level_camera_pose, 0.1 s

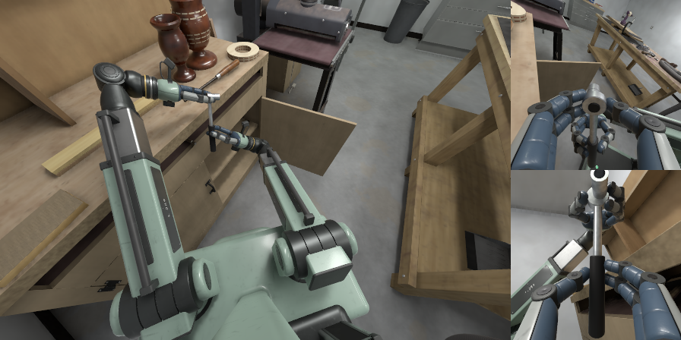R -154 455 447, -75 -62 -23, -51 31 80, 15, tips 0 -15 145, 12 19 144, -12 15 146. L -153 351 497, 83 44 33, 50 -36 -78, 23, tips 0 20 145, 12 -21 146, -12 -19 146. Camera 967, 0 85 53, 100 0 0
R461614362425438477449531580015t500500500i500500500m500500500 L462588374583544533550464422023t500500500i500500500m500500500

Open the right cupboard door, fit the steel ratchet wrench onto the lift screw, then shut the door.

R461614362425438477449531580021t500496500i500504500m500504500 L462588374583544533550464422008t500469484i500526489m500524490
